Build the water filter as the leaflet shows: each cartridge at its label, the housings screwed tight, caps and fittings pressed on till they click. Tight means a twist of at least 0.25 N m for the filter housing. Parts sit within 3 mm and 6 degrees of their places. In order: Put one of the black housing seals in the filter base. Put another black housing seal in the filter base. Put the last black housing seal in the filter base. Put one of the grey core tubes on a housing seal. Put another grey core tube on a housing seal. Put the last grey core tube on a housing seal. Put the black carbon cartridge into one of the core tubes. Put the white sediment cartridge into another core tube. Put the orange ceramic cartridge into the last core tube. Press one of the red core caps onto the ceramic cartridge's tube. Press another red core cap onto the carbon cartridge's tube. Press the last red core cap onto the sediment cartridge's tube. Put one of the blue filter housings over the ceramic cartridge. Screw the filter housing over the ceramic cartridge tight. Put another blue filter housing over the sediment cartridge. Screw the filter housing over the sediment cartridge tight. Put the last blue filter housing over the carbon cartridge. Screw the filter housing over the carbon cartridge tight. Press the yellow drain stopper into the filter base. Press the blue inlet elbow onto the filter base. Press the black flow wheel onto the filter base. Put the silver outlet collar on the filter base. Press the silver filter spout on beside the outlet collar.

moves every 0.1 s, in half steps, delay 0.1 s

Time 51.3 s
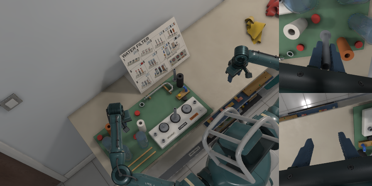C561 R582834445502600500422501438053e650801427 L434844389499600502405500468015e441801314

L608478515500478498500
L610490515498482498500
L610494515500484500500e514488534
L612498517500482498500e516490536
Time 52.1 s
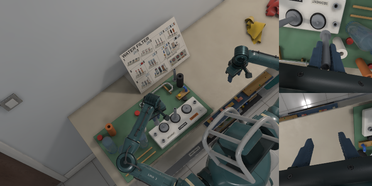C561 R582834445502600500422501438053e650802427 L478842396500600501418500443015e446798327

L532564502500490498500
L510546500500494498500
L500524498
L500506500
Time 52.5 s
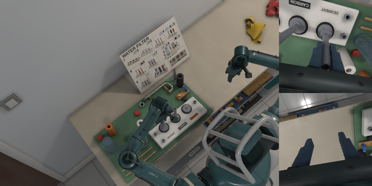C561 R582834445502600500422501438053e650801427 L484853396500600501422500437015e448804331

hold
hold
L498514502
L500528504
L500534502
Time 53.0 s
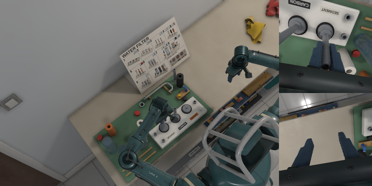C561 R582834445502600500422501438053e650801427 L484854396500600501422501437015e448805331

L500526500502500502500
L500516500
L500506500
hold
